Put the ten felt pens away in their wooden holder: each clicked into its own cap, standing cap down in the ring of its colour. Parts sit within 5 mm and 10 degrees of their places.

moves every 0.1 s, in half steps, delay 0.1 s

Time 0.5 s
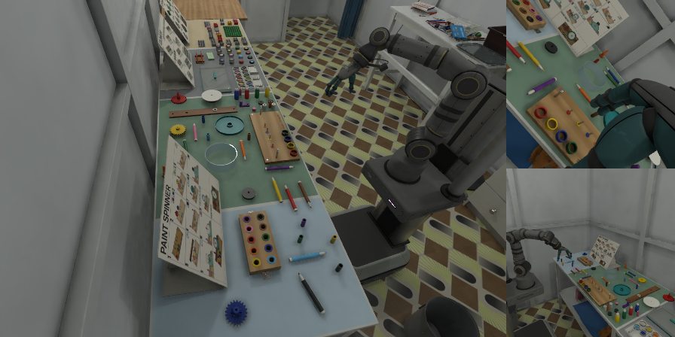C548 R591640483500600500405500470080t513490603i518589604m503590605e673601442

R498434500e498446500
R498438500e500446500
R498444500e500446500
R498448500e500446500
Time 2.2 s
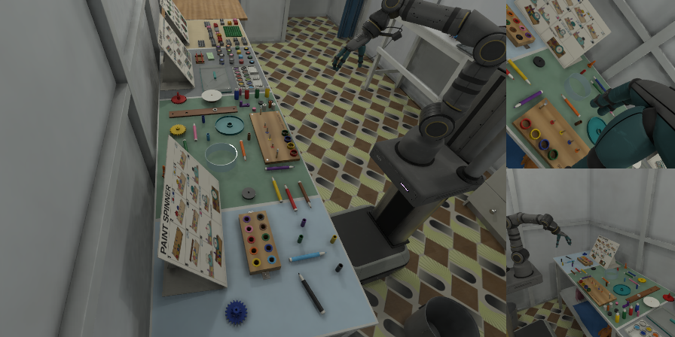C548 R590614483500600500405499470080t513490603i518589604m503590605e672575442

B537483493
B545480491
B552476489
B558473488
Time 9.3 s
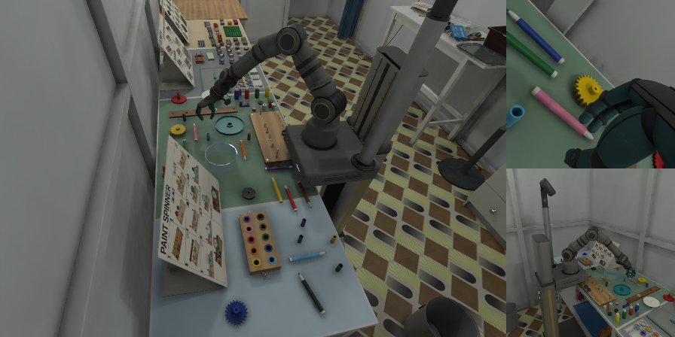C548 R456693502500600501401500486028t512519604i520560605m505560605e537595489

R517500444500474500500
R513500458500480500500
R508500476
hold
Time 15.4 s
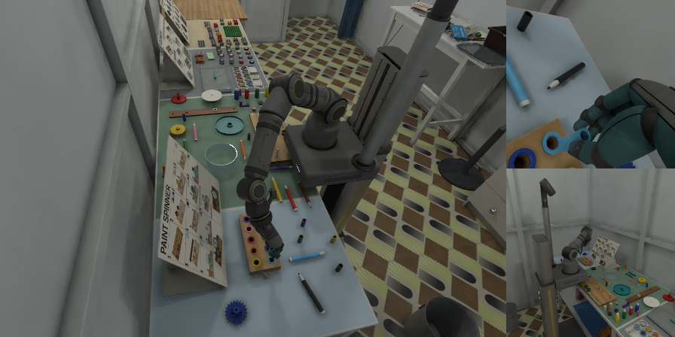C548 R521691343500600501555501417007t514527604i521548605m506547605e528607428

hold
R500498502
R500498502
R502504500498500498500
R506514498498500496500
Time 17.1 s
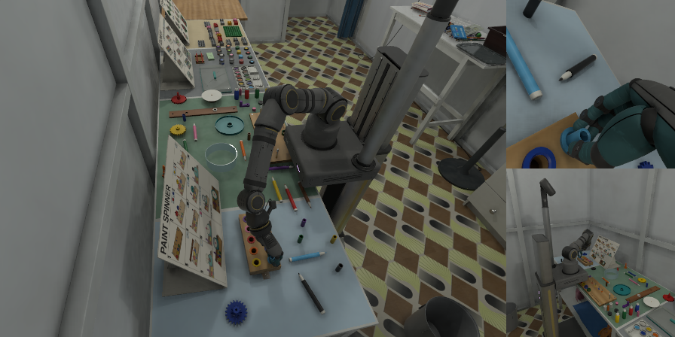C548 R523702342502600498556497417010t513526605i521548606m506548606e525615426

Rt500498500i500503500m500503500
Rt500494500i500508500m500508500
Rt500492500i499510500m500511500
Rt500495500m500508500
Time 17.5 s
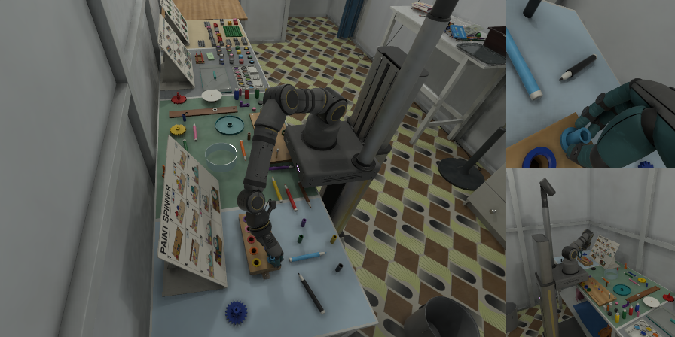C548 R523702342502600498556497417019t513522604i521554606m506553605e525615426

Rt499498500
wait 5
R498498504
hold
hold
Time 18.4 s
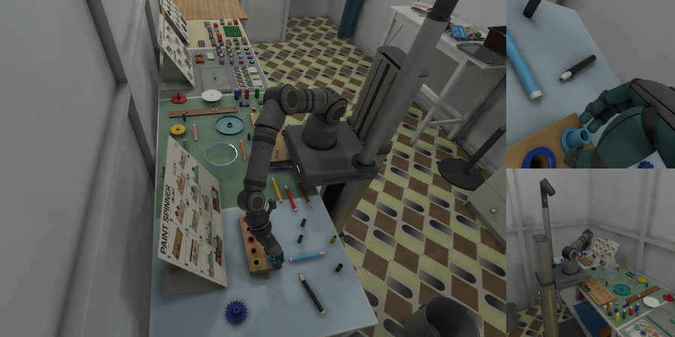C548 R523702342502600498556497417028t512518604i520560605m506559605e525615426

hold
R500484502
R504468504
R514452514500496500500
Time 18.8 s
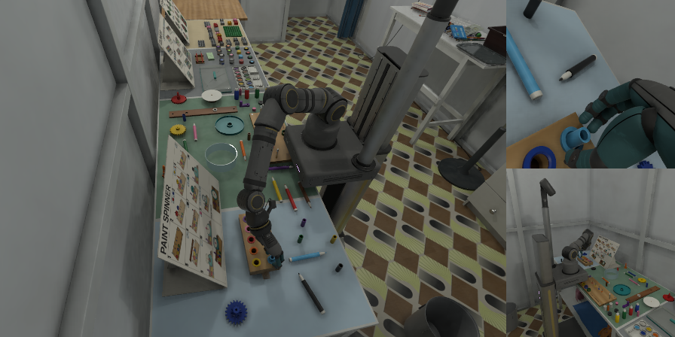C548 R522701342502600498556497417028t512518604i520560605m506559605e525615426

R531448525500490500500
R555454545502482502500e523442528
R579464558502478502500e525438534
R591478568502474502500e525442534
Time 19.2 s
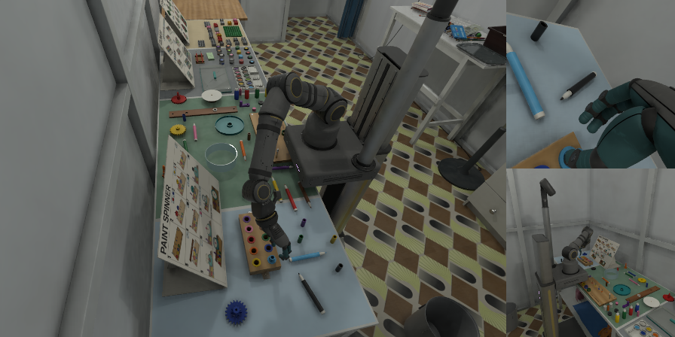C548 R528694347502600498561498420028t512518604i520560605m506559605e527607430

R593490570502474502500
R581500562502476502500
R567504553502480500500
R551504539502484500500
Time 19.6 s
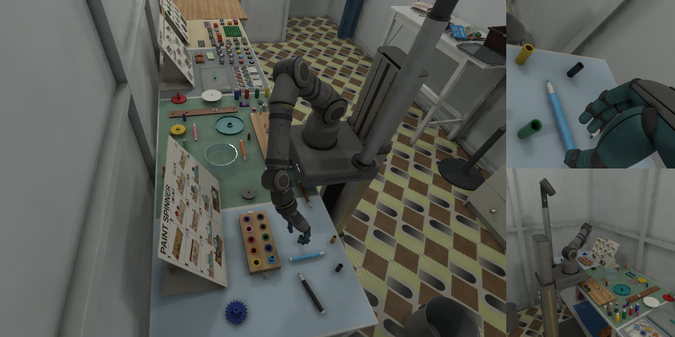C548 R543692357500600499571500430028t512518604i520560605m506559605e531598435

R537504529502488500500
R522502518
hold
hold
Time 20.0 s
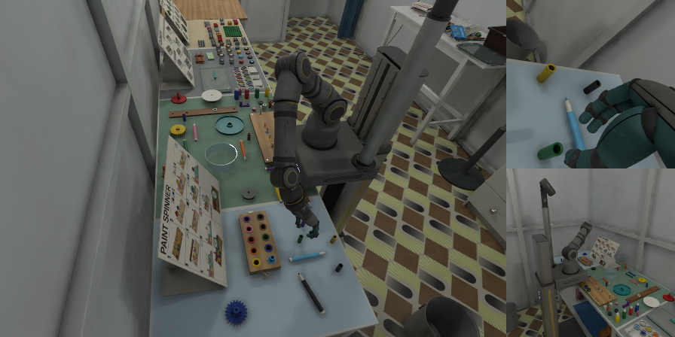C548 R549693362500600500576500435028t512518604i520560605m506559605e532596437

hold
R496522500
R492544500t500502500i500498500m500499500
R492560500t500504500m500498500
R494558500t500502500
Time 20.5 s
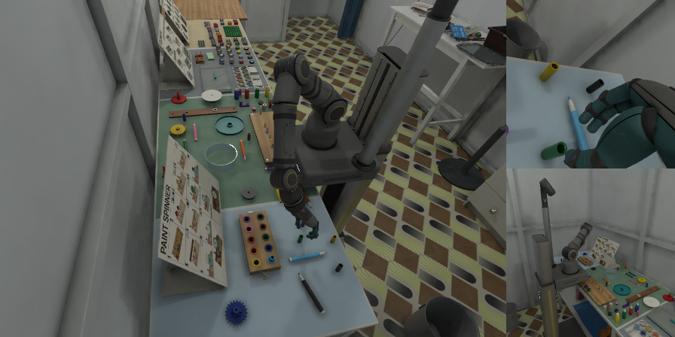C548 R549696362500600500576500435028t512519604i520560605m506559605e531598436

R498546502t500504500i500495500m500495500
R500532502498500500500t500504500m500495500
Ri500495500m500495500
Rt500504500i500495500m500495500
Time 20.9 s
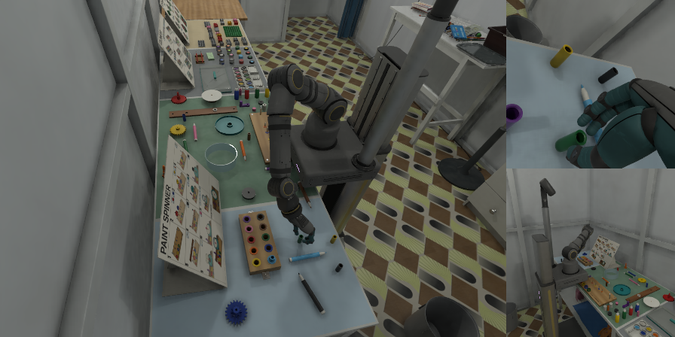C548 R549704362500600500576500435019t513523604i520555605m506555605e527604434

Rt500503500i500495500m500495500
Rt500504500i500495500m500495500
Rt500504500i500495500m500495500
Rt500499500m500499500
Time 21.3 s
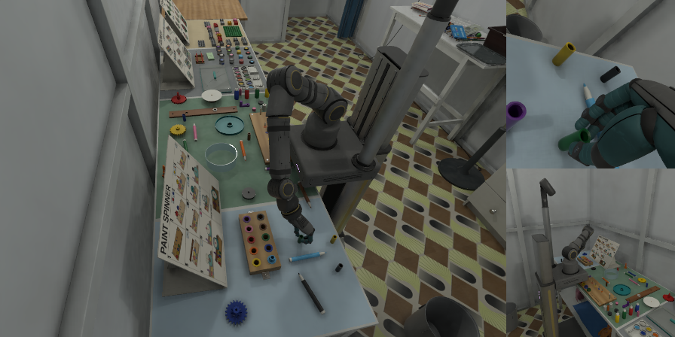C548 R549705362500600500576500435010t513526604i520550606m506549606e527604434

Rt500504499i499498499m500498499
Rt501509497i499497498m499497498
R498492502t501513496i499496498m499495497
R498480502
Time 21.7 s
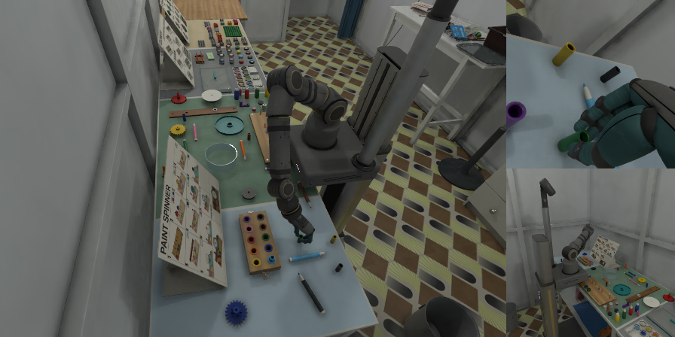C548 R549705362500600500576500435009t513526605i520548605m506548605e527604434

R490462502500498500500i499494498m500495498
R480448502500496500500
R456444501500490498500
R428446501500482498500
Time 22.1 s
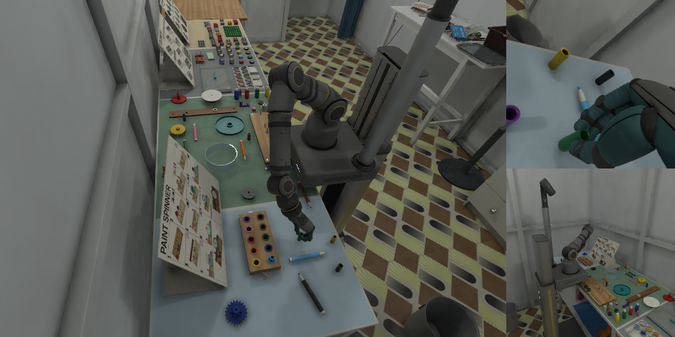C548 R547700362500600500576500435007t513528604i520548605m505547605e528602435

R406454502500476500500
R394464502500474500500
R400476504502476500500
R414486504502478500500
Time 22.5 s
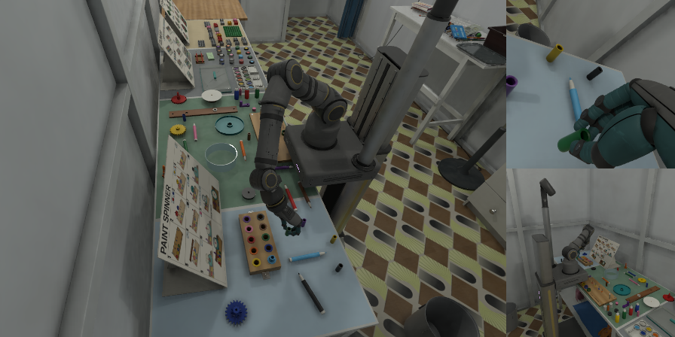C548 R534692362500600500583499445007t513528604i520548605m505547605e527602437

R432494503500482500500
R448496501500486500500
R464498501
hold
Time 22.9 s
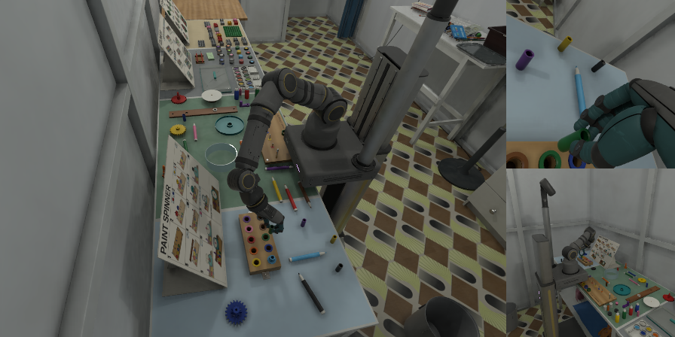C548 R521691362501600500589499455007t513528604i520548605m505547605e523608435

hold
hold
hold
R498518500
R498536500500500498500
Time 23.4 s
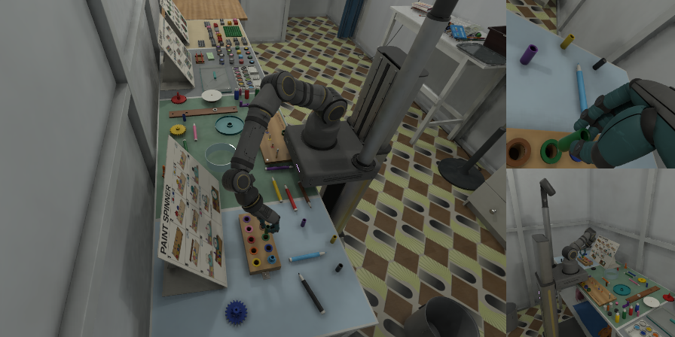C548 R519690362501600500590500456007t513528604i520548605m505547605e523610435

R498548500
R498544500
R500538500
R500534500
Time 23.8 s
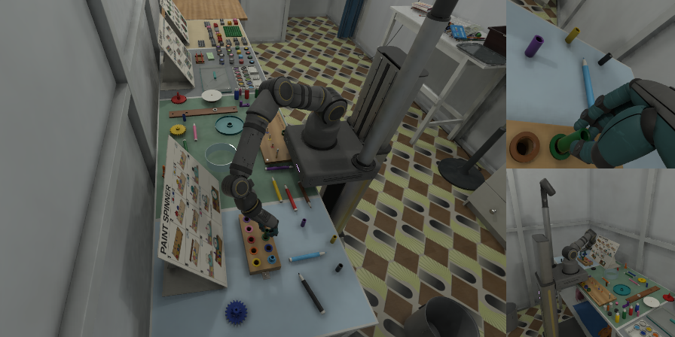C548 R519697362502600501590499456007t513528604i520548605m505547605e521614433

R500526502
R500516502t501508498i499495499m500496499
Rt500503499i500498499m500499499
R500502502t500499500i500501500m500501500
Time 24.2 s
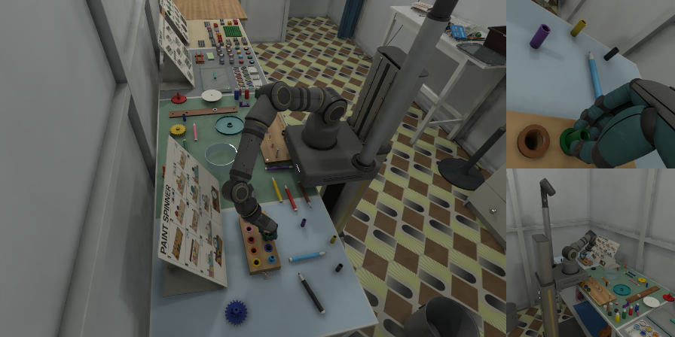C548 R519702362502600501590499456007t513528604i520548605m505548605e521617432

Rt500499500i500502500m500501500
R498500502t500499500i500502500m500502500
Rt500498500i500503500m500503500
Rt500494500i500507500m500508500
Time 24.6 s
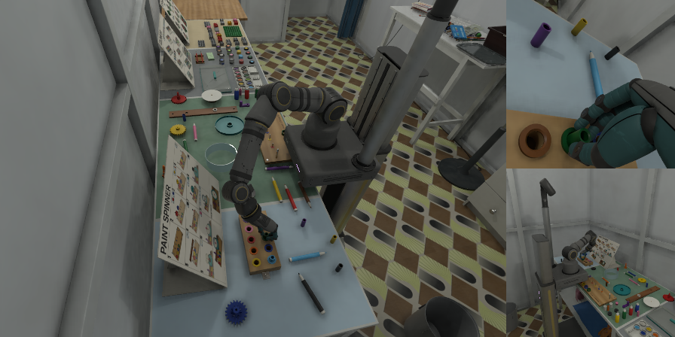C548 R519702362502600500590499456011t512526604i521550605m505549605e520617432

Rt500492500i500509500m500510500
Rt500495500i499507500
hold
hold
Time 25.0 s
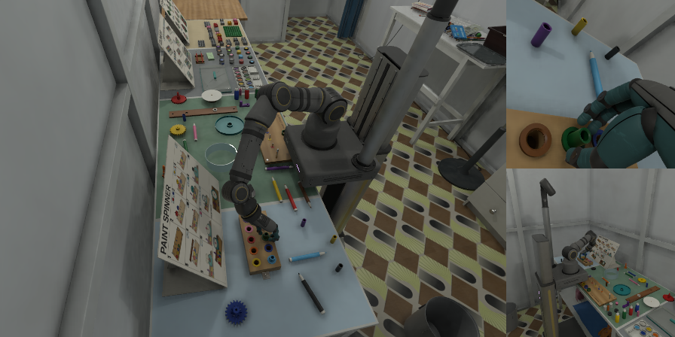C548 R519702362502600500590499456026t512519604i521558605m506559605e520617432

hold
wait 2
R502484502
R508470502500498500500
R526456501500496500500
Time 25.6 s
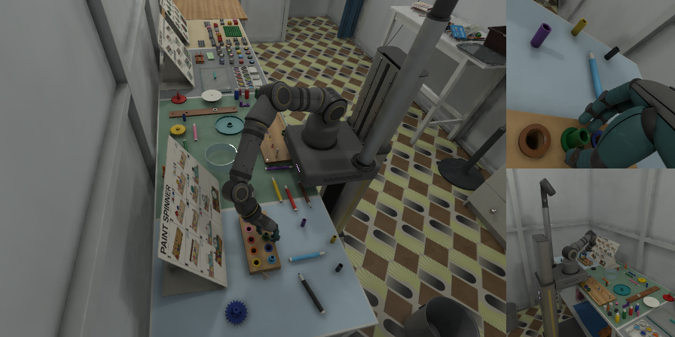C548 R519701362502600500590499456028t512519604i520559605m506560605e521617432

R550452501500492500500
R580456500500490500500
R606466502500486500500e534446499
R624476504500484500500
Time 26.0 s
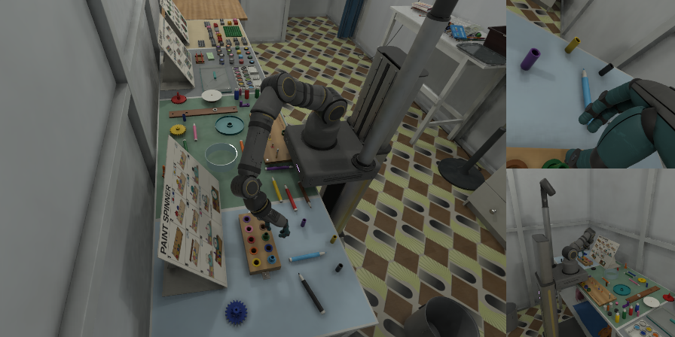C548 R528694362501600500592499460028t512519604i520559605m506560605e523610434

R630486503500482500500
R632492503500482500500
R632496503500482500500
R630500503498484500500
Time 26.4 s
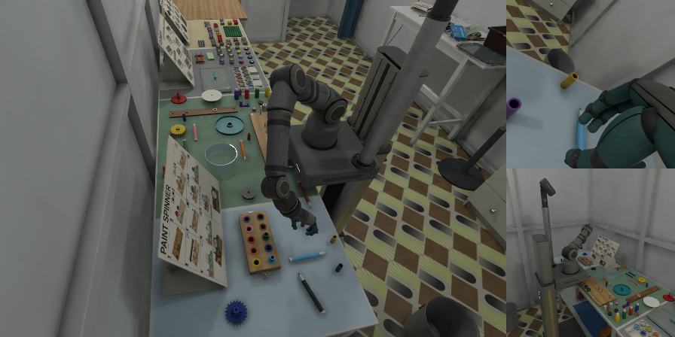C548 R549692362500600501595500469028t512519604i520559605m506560605e529603432

R624500502498484500500
R608502502500486500500
R588502502500488500500
R566502503500492500500
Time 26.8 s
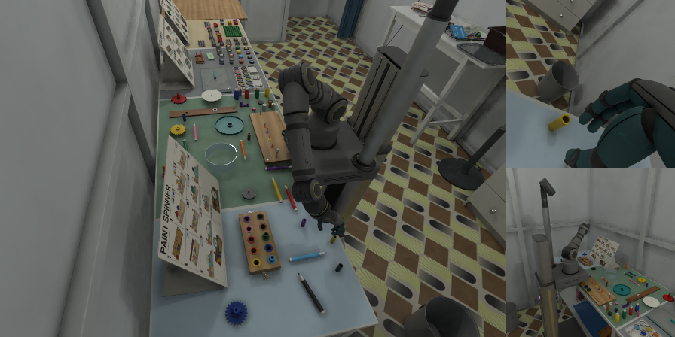C548 R570692362500600500598500478028t512519604i520559605m506560605e534600428

R548502503498494500500
R528500503
hold
hold
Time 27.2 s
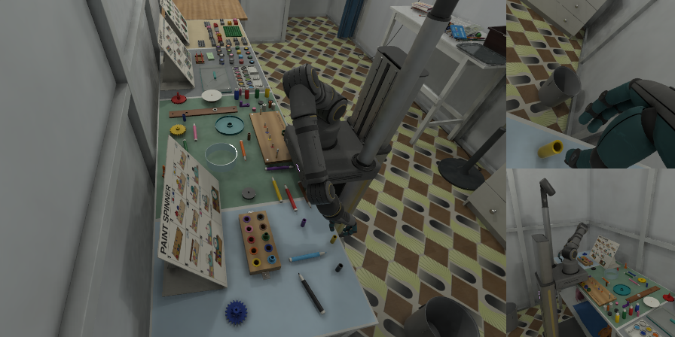C548 R578693362499600500598500481028t512519604i520559605m506560605e537599426

hold
R498522502
R496546502502500498500m500499500
R496560502t501505499i500497499m500497499
R496558502t500502500i500497500m500498500
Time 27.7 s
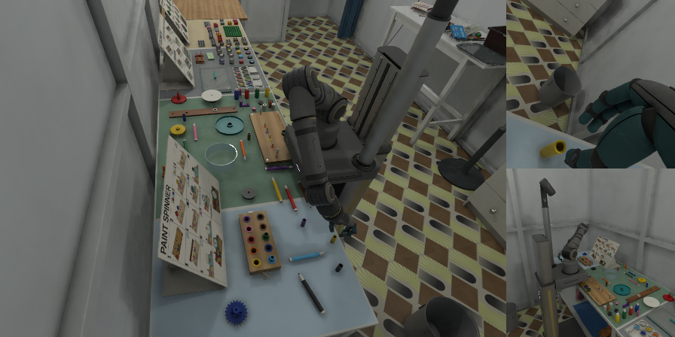C548 R578696362500600500598500481028t512519604i520559605m506560605e536601424

R498544502t500504500i500495500m500495500
R498532502
Rt500503500i500495500m500495500
R500506502t500503500i500495500m500495500
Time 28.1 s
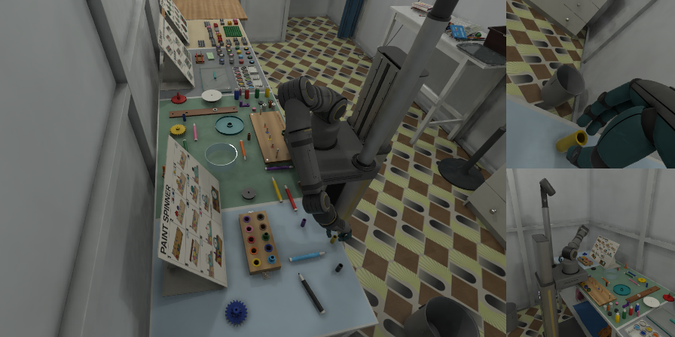C548 R577704362501600501598500481019t513523604i520555605m505555605e534607421

R500500502t500503500i500495500m500495500
Rt500503500i500495500m500495500
Rt500503500i500495500m500495500
Rt500499500i500494500m500495500
